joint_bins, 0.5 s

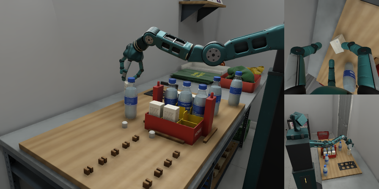R joints 78 62 47 -23 -54 -149, 191 -703 169, 1 -32 -95, 22 92 -31, 63, tips 0 -40 153, 34 20 152, -34 20 153. Torso joints 630. Base. Camera 1046 -82 434, -80 -50 -32, -54 84 3

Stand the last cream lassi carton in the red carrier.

128 120 105 117 156 145 108 128 128 128 128 128 128 128 128 128 128 128 128 128
